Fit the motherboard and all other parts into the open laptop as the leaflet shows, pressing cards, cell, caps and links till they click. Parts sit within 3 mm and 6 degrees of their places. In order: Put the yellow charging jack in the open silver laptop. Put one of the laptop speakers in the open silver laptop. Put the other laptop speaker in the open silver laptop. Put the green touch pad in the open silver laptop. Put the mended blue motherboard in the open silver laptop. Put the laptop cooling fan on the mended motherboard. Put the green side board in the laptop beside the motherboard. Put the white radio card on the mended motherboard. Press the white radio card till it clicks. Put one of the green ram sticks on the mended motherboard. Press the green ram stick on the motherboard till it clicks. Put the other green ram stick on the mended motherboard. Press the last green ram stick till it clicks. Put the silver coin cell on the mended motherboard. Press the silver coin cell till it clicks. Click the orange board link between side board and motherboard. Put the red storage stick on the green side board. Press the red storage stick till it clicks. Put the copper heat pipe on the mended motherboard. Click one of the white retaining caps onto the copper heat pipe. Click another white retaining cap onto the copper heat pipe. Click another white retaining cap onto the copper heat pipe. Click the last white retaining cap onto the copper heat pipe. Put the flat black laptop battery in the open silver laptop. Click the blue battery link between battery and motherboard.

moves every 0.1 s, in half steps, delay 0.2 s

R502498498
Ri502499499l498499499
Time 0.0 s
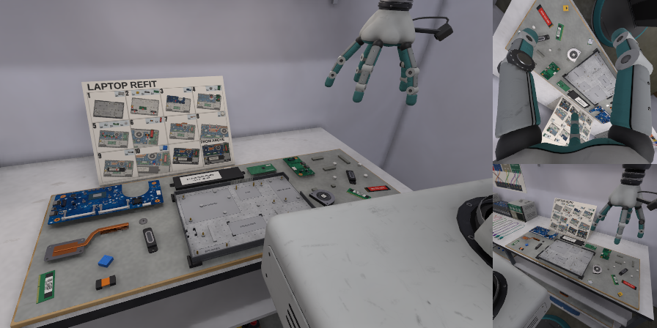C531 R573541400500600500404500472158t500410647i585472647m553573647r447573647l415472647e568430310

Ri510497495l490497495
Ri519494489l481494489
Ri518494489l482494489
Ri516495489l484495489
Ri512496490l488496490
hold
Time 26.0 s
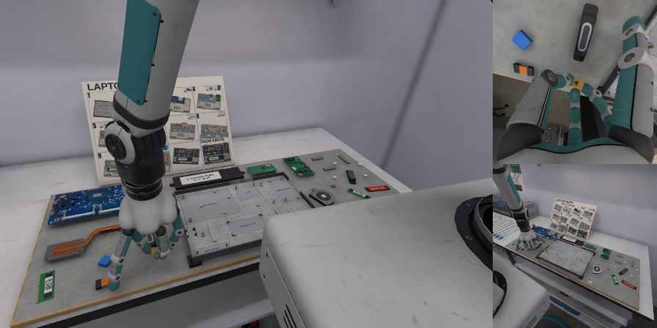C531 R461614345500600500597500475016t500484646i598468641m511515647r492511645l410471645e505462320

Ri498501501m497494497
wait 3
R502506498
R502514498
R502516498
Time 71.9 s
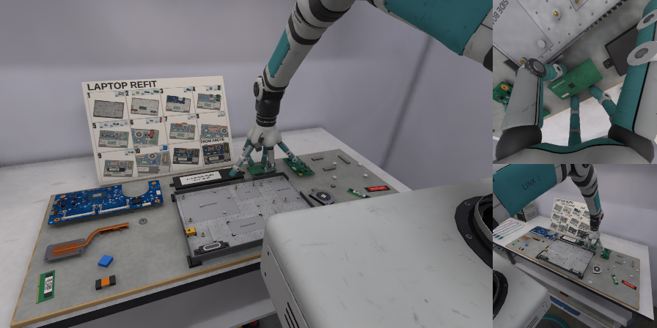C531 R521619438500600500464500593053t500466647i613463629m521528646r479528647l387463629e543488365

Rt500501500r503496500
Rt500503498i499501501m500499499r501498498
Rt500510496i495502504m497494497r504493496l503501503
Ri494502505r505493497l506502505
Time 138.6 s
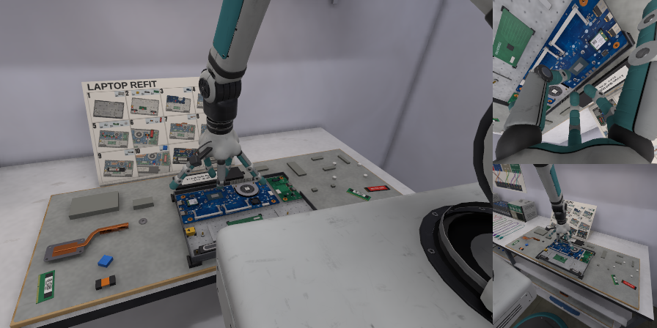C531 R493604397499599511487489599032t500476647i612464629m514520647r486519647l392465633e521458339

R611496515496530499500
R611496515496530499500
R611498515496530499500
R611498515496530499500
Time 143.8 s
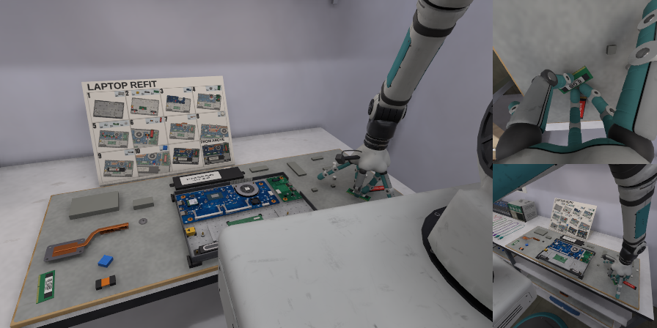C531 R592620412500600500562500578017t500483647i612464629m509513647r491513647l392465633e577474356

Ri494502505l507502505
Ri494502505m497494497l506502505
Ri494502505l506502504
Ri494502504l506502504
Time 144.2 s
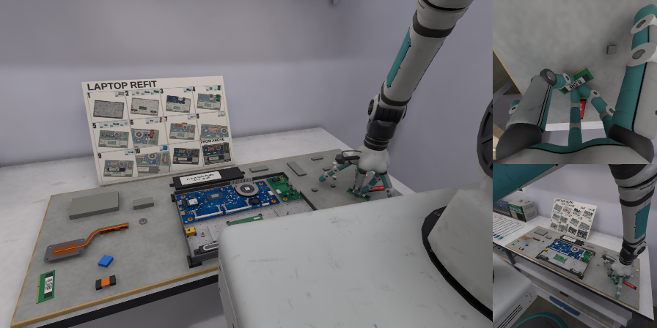C531 R592620412500600500563500578015t500484646i606466635m508513646r492513646l396466637e577474356

R501498496i494502504
R499494496i494502504l505502503
R498488498i493502504l505502503
R500480498l505502503
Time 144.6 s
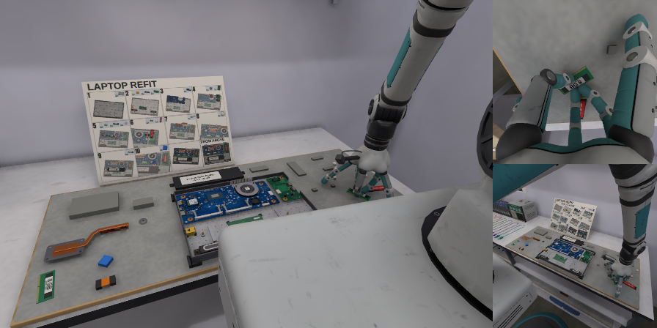C531 R592620411500600500562500578015t500484646i599468640m508513646r492513646l402468641e577474356

R500476498l504501502
R500476498i497501502
R500478500i497501501l502501501
R500482498l502501501
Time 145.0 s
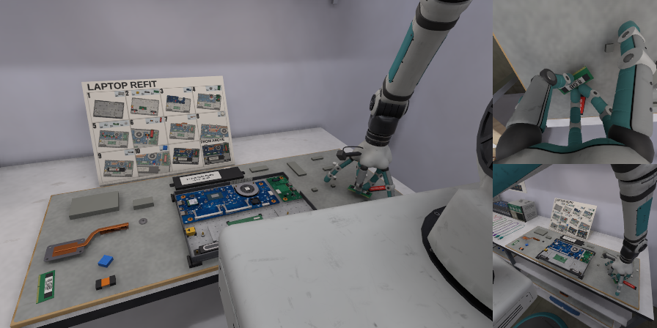C531 R592616411500600500562500578015t500484646i593470643m508513646r492513646l407470644e577471354

R500488498
Ri499500500l502500501
hold
R498498498
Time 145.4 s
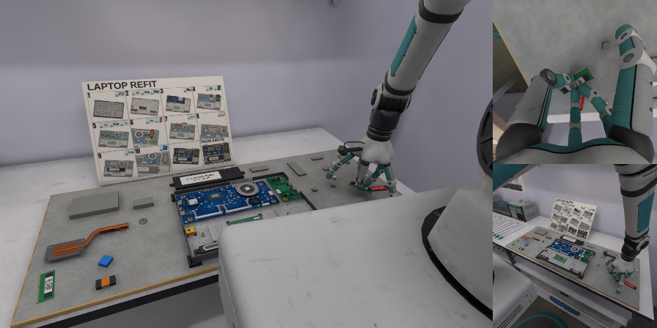C531 R592614411500600500562500578015t500484646i590471645m508513646r492513646l409471645e576469353

hold
hold
R500498498
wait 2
R487486494500496500500
R469476491500488500500
R442472484500476500500
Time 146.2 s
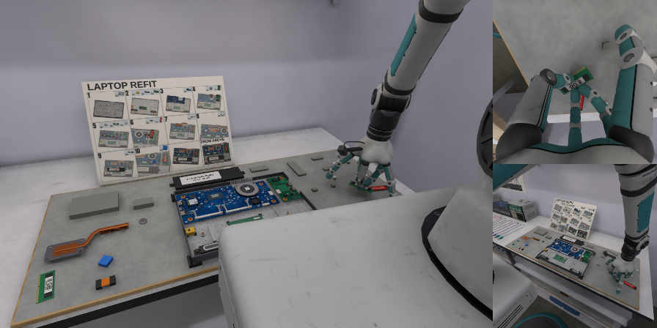C531 R592613411500600500562500578015t500484646i589471645m508513646r492513646l410471645e576469353

R419476478500468500500
R403480473500462500500
R397486472498460502500
R397490472498460502500
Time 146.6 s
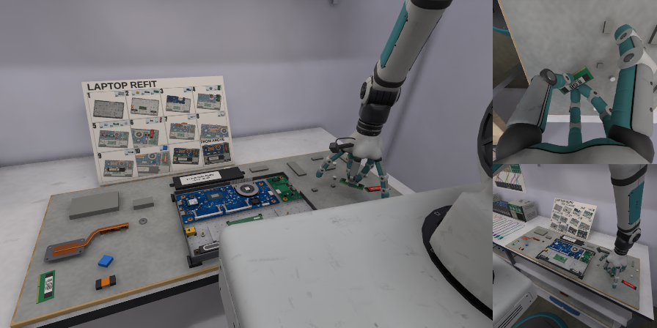C531 R581609409500600500550500587014t500484646i589471645m508513646r492513646l410471645e570463351

R398492470500460502500
R398494470500462502500
R397496472498462502500
R397498472498462502500
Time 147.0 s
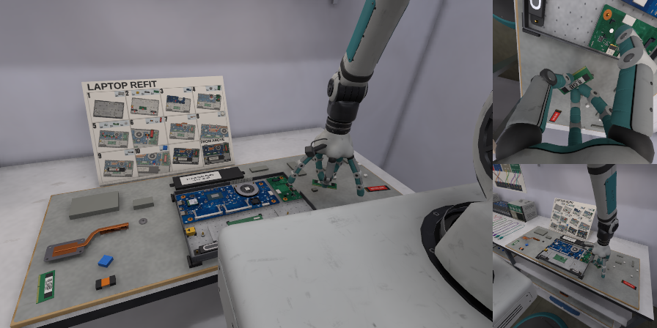C531 R559607403500600499522501598014t500484646i589471645m508513646r492512646l410471645e558458348

R397500472500462502500
R397502470500464502500
R397504470498466500500
R399506473498468500500
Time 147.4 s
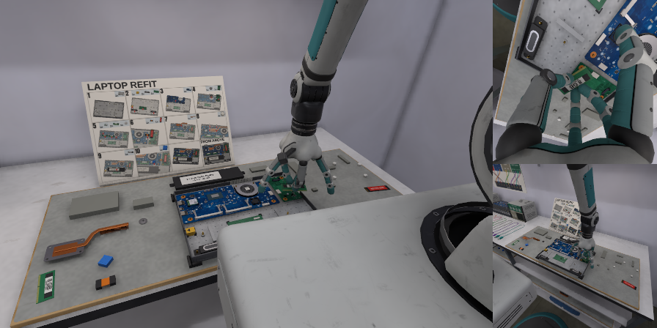C531 R537606397500600498494502600014t500484646i589471645m508513646r492512646l410471645e545456346

R401510473500472502500
R413512475500478502500
R428512480500484502500
R449512487
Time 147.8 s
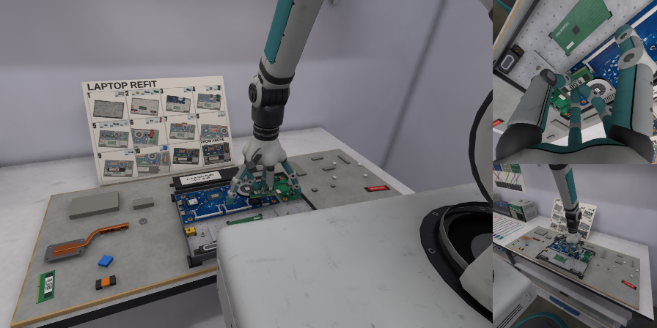C531 R515608391501600498470503596014t500484646i589471645m508513646r492512646l410471645e532458344

R469514491
R485510495
R496506497
R500502498
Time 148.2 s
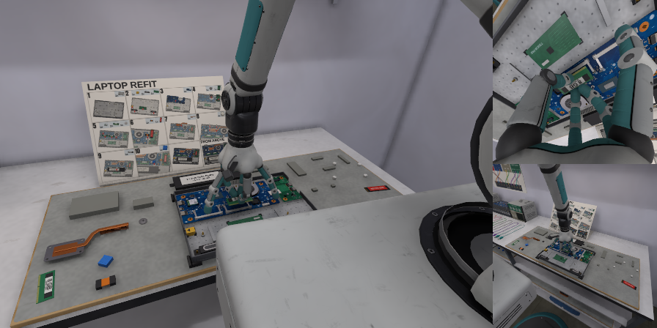C531 R502611388501600498464503593014t500484646i589471645m508513646r492512646l410471645e525461343

hold
hold
hold
hold
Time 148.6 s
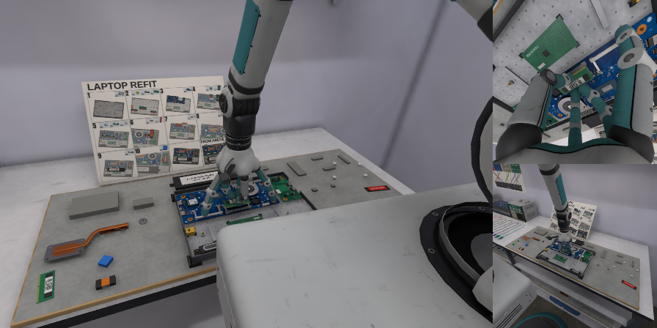C531 R501612388501600498464503593014t500484646i589471645m508513646r492512646l410471645e524462343

hold
R506498501
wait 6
R502502498498498500500
R501506496496498501500
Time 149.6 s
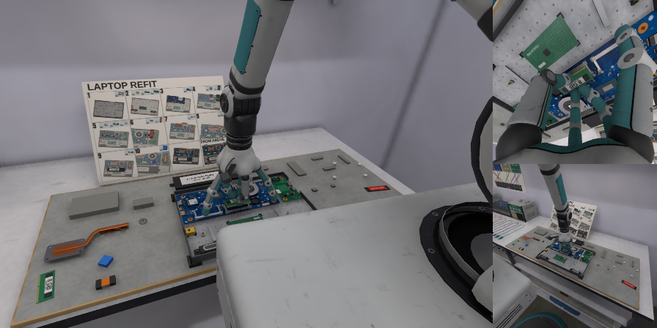C531 R502612388501600498464503593014t500484646i589471645m508513646r492512646l410471645e525462344

R501508496
R502508498
R502508498
R502508498
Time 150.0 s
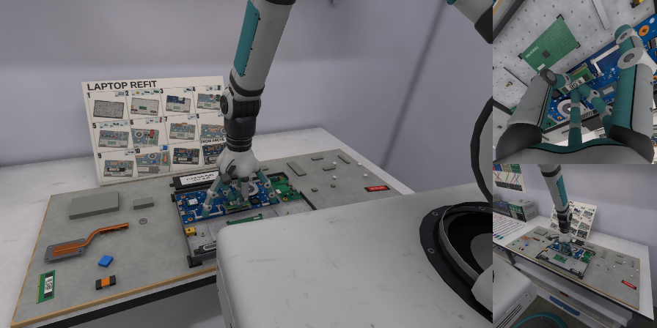C531 R502614388500600496463504593014t500484646i589471645m508513646r492512646l410471645e524463345

R502506498
hold
hold
hold
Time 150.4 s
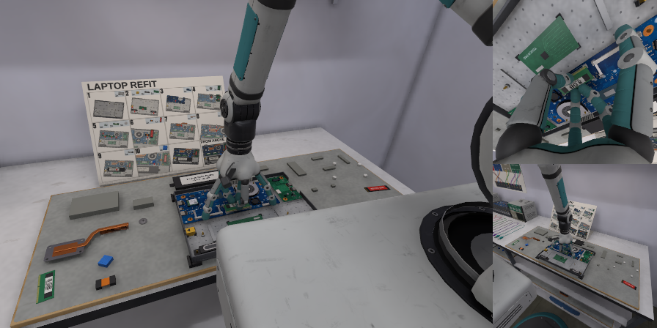C531 R502616388500600496463504593014t500484646i589471645m508513646r492512646l410471645e524464345

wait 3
Rt500507496i502500499m498495497r502495497l498500499
Rt500502498i510497495m501499499r499499499l489497494
Rt500497500i518494490m504503500r496503500l485495491
Rt500495501i517494489m505505501r495505501l481494486
Rt500494502i512496491m506505502r494506502l486495489
Rt500495501i509497492m503503501r497504501
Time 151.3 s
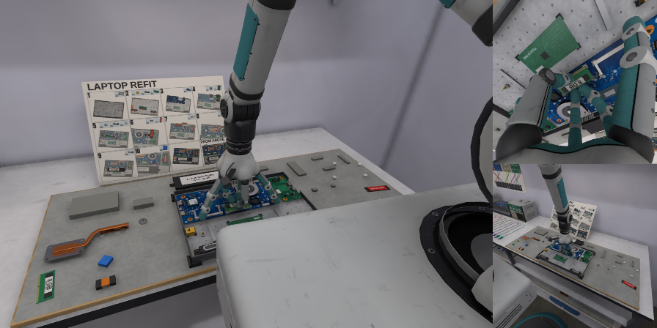C531 R502616388500600496463504593017t500483645i601467639m509513645r491513645l399467639e524464345

R502496498l495498496
R502494500t500499500
R502490502504500501500t500501500
R499484506508500503500r500499500l499500499
